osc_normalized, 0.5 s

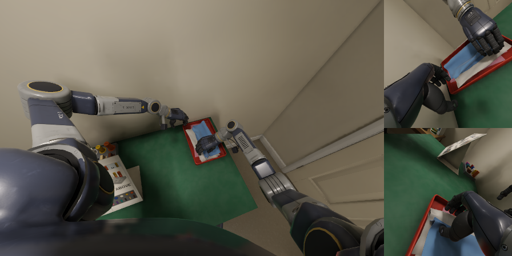R 416 7 45, -8 14 -99, -44 88 17, 40, tips 15 19 124, 21 74 125, 4 75 125, -13 75 122, -27 77 109. L 516 182 138, 8 5 -100, -53 85 0, 50, tips 15 -14 125, 21 -80 126, 4 -80 125, -12 -80 122, -28 -82 110. Base. Head 12 56. Camera 103 16 758, 55 12 -83, 21 -98 0

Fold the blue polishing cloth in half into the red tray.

[0.032, -0.014, 0.011, 0.012, 0.005, 0.000, 0.16, 0.000, 0.000, 0.000, 0.000, 0.000, 0.000, 0.000, 0.000, 0.000, 0.000, 0.000, 0.000, 0.000, 0.000, 0.000, 0.000, 0.000, 0.000, 0.000, 0.000, 0.000, -0.04, 0.000, 0.000, 0.000, 0.000, 0.000, 0.000, 0.000, 0.000, 0.000, 0.000, 0.000, 0.000, 0.000, 0.000, 0.000, 0.000, 0.000, 0.000, 0.000, 0.000]
